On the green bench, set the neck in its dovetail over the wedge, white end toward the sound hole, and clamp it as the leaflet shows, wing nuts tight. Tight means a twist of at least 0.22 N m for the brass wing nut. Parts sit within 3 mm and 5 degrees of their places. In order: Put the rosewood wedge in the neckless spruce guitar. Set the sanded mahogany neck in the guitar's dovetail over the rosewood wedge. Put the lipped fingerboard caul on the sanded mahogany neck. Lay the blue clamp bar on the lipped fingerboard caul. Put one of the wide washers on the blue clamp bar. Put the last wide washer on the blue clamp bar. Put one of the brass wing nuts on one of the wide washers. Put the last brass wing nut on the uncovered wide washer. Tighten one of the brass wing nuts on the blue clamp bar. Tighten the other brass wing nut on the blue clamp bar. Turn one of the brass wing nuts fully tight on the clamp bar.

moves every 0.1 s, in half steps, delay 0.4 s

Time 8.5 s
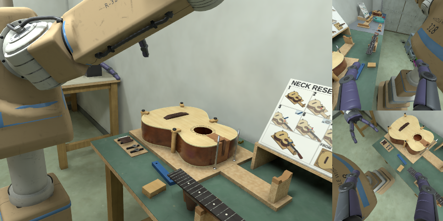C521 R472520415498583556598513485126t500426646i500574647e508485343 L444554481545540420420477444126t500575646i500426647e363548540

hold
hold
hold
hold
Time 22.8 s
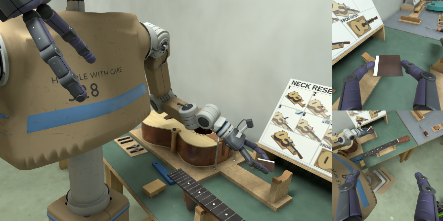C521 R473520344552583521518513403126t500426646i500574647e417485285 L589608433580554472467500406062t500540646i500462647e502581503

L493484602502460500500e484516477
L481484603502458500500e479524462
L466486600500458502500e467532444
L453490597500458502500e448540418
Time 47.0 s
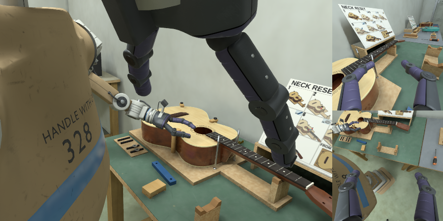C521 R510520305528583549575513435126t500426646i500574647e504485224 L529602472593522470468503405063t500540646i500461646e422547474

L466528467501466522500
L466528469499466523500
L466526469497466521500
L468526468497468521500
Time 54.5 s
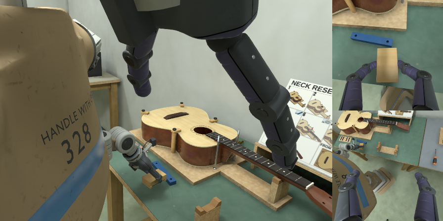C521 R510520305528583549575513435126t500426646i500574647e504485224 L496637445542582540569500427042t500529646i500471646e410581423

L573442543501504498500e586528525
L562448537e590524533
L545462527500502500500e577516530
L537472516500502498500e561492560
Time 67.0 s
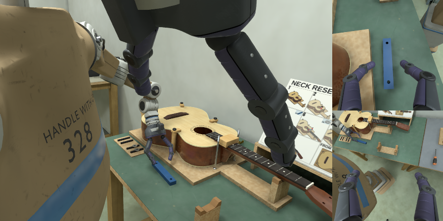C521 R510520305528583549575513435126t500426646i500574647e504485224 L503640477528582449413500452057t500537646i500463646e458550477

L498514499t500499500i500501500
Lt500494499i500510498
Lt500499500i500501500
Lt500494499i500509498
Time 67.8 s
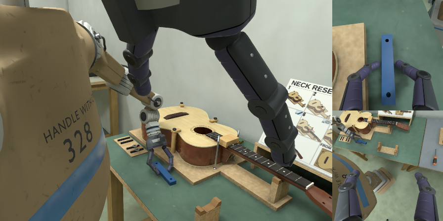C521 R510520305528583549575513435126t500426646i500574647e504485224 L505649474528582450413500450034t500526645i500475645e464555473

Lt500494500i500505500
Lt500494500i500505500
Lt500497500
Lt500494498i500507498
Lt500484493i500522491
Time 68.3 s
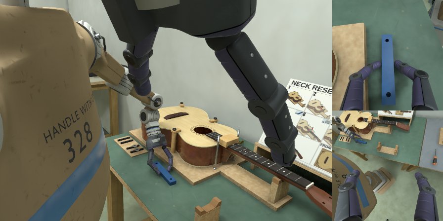C521 R510520305528583549575513435126t500426646i500574647e504485224 L505649474528582450413500450029t500523646i500478646e464555473

Lt500475487i500535481
Lt500473486i500539478
hold
L497488497t500474487
L497478497
L498470499i500539478
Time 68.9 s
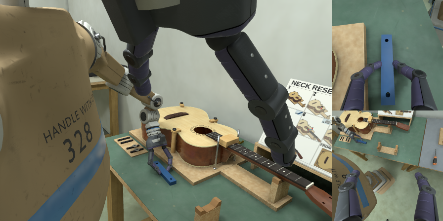C521 R510520305528583549575513435126t500426646i500574647e504485224 L505650474528582450413500450022t500518645i500480646e464555473

L498464499
L497452497
L497448497
L497462497
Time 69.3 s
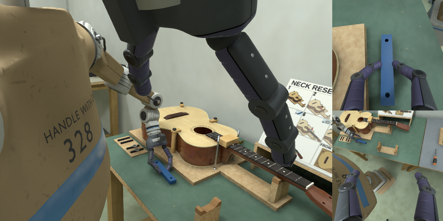C521 R510520305528583549575513435126t500426646i500574647e504485224 L505647474528582450413500450021t500518645i500480646e460554474

hold
hold
L499496496
hold
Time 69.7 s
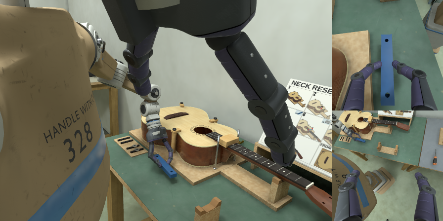C521 R510520305528583549575513435126t500426646i500574647e504485224 L505639474528582451413500450021t500518645i500480646e453549478

hold
L512468499500490500500
L527440502500478500500
L538418506500468500500
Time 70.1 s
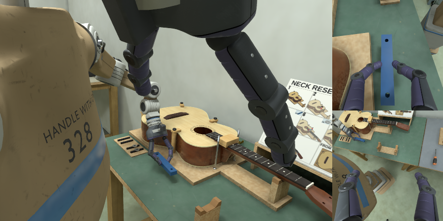C521 R510520305527583549575513435126t500426646i500574647e504485224 L505638474528582450413500450021t500518645i500480646e453549478

L545414506500464498500
L549416507500462498500
L551430507500462498500
L551438507500462498500
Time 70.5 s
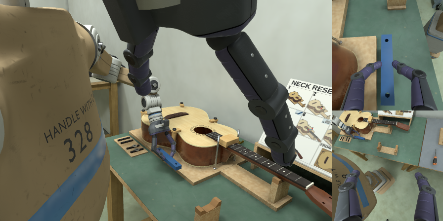C521 R510520305528583549575513435126t500426646i500574647e504485224 L510629475534582454420500439021t500518645i500480646e447545479

L548446505500462500500
L548448505502462500500
L550448505501462498500
L551450507500462498500
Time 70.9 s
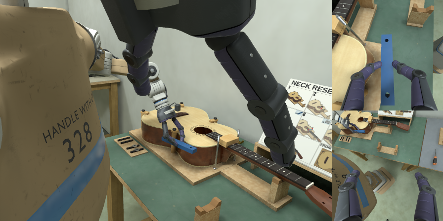C521 R510520305527583549575513435126t500426646i500574647e504485224 L521615478546582466440500420021t500518645i500480646e441543480

L551456507500462500500
L548466505500462500500
L550472505502462500500
L548480505502462500500
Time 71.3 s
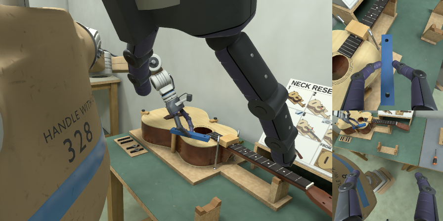C521 R510520305528583549575513435126t500426646i500574647e504485224 L532605480554582480464501407021t500518645i500480646e443544480

L551486507502462500500
L550490505500462498500
L553492506501462498500e567550468
L551494507502462500500e577570449
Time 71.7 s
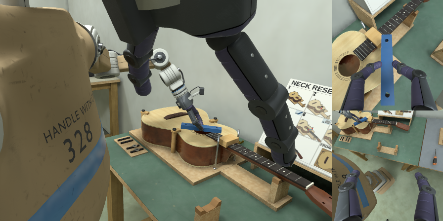C521 R510520305528583549575513435126t500426646i500574647e504485224 L543600482556583496490501400021t500518645i500480646e451544480

L552496504500462500500e586568437
L550496503500462500500e581546440
L550496503502462501500e574528446
L550496503502462501500e565516452
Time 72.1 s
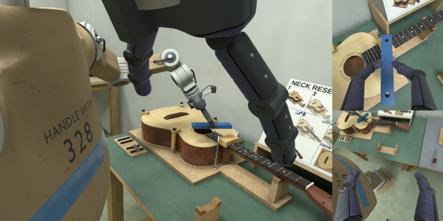C521 R510520305528583549575513435126t500426646i500574647e504485224 L555599485556582511518501402021t500518645i500480646e464554474

L548496503502462500500e558508458
L540504503502468500500e543508463
L527510502502476500500e527508473
L513514501e510510483
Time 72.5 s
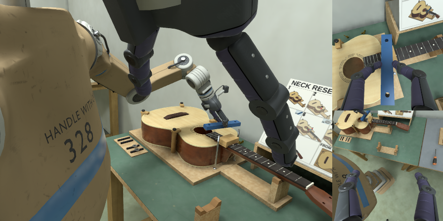C521 R510520305528583549575513435126t500426646i500574647e504485224 L566599486551582525543501410021t500518645i500480646e479560463

L502512500502496500500t500475488i500540477e500510492
L496508499
hold
hold
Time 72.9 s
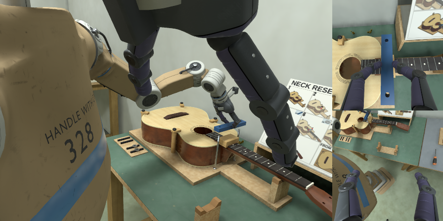C521 R510520305528583549575513435126t500426646i500574647e504485224 L573601488545583534558502419021t500518645i500480646e486561457

hold
L493504497502500500500
L491510498
L494508499501498498500e492512494
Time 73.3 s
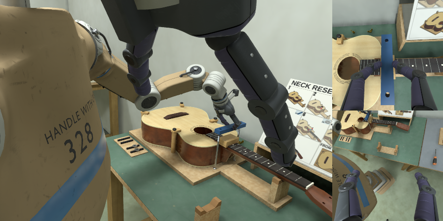C521 R510520305528583549575513435126t500426646i500574647e504485224 L573602488545582535559502419021t500518645i500480646e485562457

L496502499e498510490
L497500497500500500500e501506494
hold
L498496499
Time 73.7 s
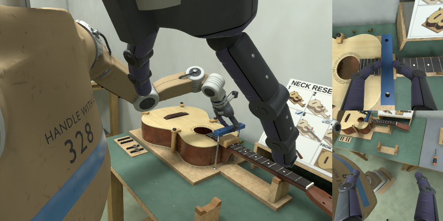C521 R510520305528583549575513435126t500426646i500574647e504485224 L572604488545582536559503419021t500518645i500480646e483564457

hold
hold
hold
hold
L498494499
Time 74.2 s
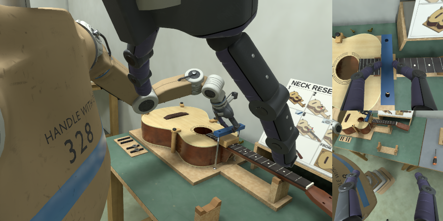C521 R510520305528583549575513435126t500426646i500574647e504485224 L572605488545582536559503419021t500518645i500480646e483565456

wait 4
L497494497
L497500497e502506491
L497508497e500510490
L498518499e498510490
L498524499e496510491
L497522497
L497514497
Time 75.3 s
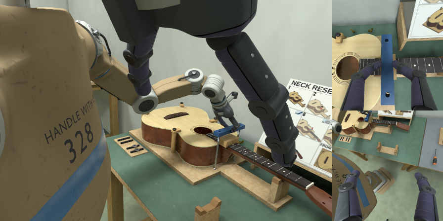C521 R510520305528583549575513435126t500426646i500574647e504485224 L572606488545582535559503419021t500518645i500480646e483566455

L496506499
hold
hold
hold
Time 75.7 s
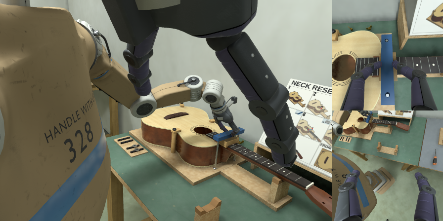C521 R510520305528583549575513435126t500426646i500574647e504485224 L572611488545582535559503419021t500518645i500480646e482568454

L498496499t500487495i500522491
Lt500501500i500501500
Lt500502500i500498500
Lt500504500i500496500
Lt500506500i500494500
Lt500507500i500494500
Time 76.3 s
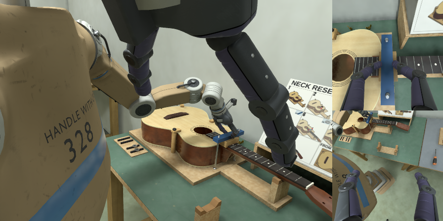C521 R510520305528583549575513435126t500426646i500574647e504485224 L572612488545582536559503419022t500518645i500480646e481568454

Lt500505500i500497500
hold
L498494499
L498490499
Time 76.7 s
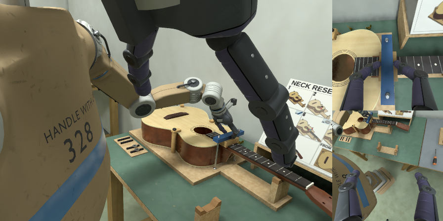C521 R510520305528583549575513435126t500426646i500574647e504485224 L572612488545582536559503419032t500524646i500475646e481568454

L498478499
L498460499e514502489
L498454499e517502484
L498464499
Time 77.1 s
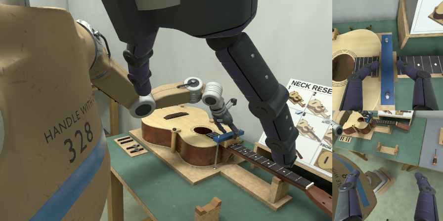C521 R510520305528583549575513435126t500426646i500574647e504485224 L572611488545582536559503419038t500528646i500473646e482568454

L498476499
hold
hold
hold
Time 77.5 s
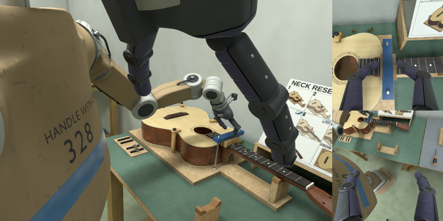C521 R510520305528583549575513435126t500426646i500574647e504485224 L572605488545582535559502419038t500528646i500473646e484568451

L472496504501496498500t500498500i500503499
L445496511503494495500t500491498i500514496
L417498515504490493500t500497500i500505499
L402500521504488493500t500489497i500516496
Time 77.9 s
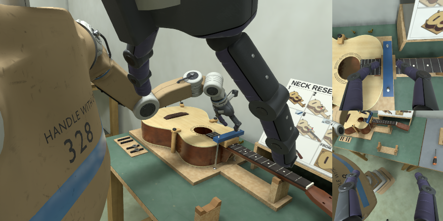C521 R510520305528583549575513435126t500426646i500574647e504485224 L572603488545582536559503419038t500528646i500473646e484568451

L393506525506486492500t500503501i500495502
L391510525506484492500
L392514523508486492500t500506502
L394516522508486492500e395526481
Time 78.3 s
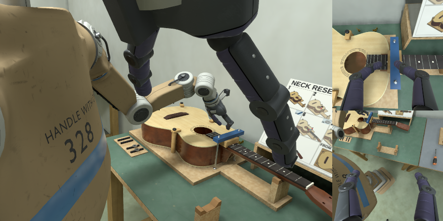C521 R510520305527583549575513435126t500426646i500574647e504485224 L560603491546579540563502422025t500522645i500481644e472577449

L393518525508486492500e385516483
L395518524506486492500e381498493
L395516524508486492500
L393520525508486492500
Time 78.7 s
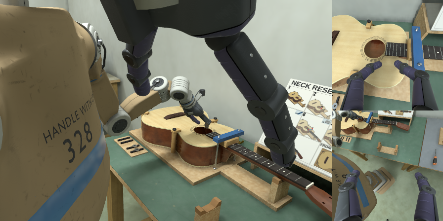C521 R510520305527583549575513435126t500426646i500574647e504485224 L538605496547574548570502429030t500524646i500477646e452584445

L396528522508486492500
L402536521509486494500e404470477
L406544522509486494500e423476469
L406550522509488494500
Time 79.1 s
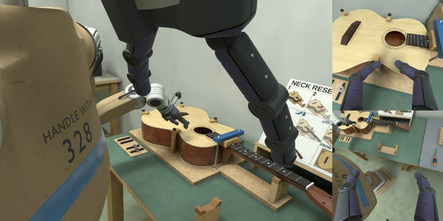C521 R510520305527583549575513435126t500426646i500574647e504485224 L516610501546569556577501437032t500525646i500477646e427582442

L406554522509488494500
L408556521509488496500
L412556520509488496500e476496460
L416554517509488494500e482496467
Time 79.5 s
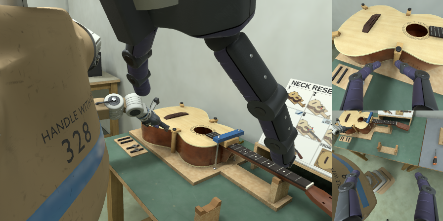C521 R510520305527583549575513435126t500426646i500574647e504485224 L497618506543564564583500444032t500525646i500477646e410577436

L435544513507490496500
L457534508503494497500
L482524504
L494518501
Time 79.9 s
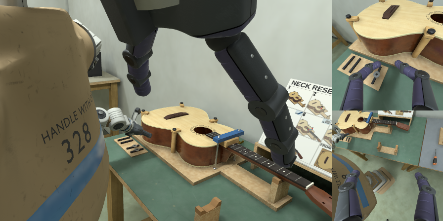C521 R510520305528583549575513435126t500426646i500574647e504485224 L478630510540558571587500451032t500525646i500477646e404575427

L500508498
hold
L498498499
hold
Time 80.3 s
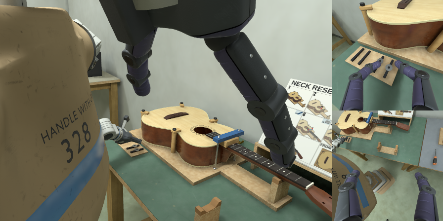C521 R510520305528583549575513435126t500426646i500574647e504485224 L470637512538556574589500454032t500525646i500477646e405576426

hold
hold
L500498500
L500500502
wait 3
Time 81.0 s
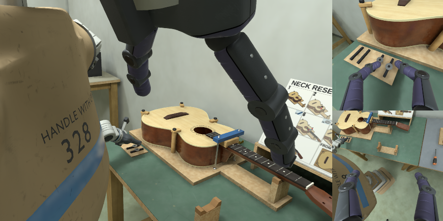C521 R510520305528583549575513435126t500426646i500574647e504485224 L470638512538556574589500454032t500525646i500477646e405576425

L506520509502498500500
L514542517
L514546515
L506536507
L498524500
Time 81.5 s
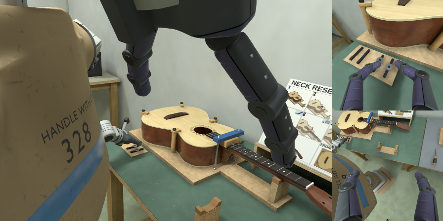C521 R510520305528583549575513435126t500426646i500574647e504485224 L471639513538556574589500454032t500525646i500477646e407578426

L498514499
L498506499
hold
hold
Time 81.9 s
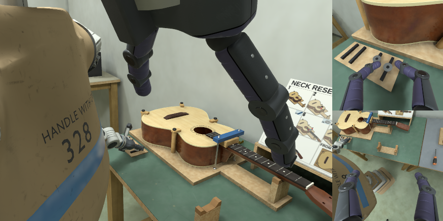C521 R510520305528583549575513435126t500426646i500574647e504485224 L473648515538555574589500455032t500525646i500477646e413581428

hold
Lt500495500i500504500
hold
hold
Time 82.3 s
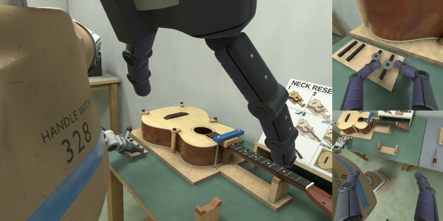C521 R510520305528583549575513435126t500426646i500574647e504485224 L473649515538555574589500455032t500525646i500477646e413581428

Lt500495500i500504500
Lt500495500i500504500
hold
Lt500499500i500501500
hold
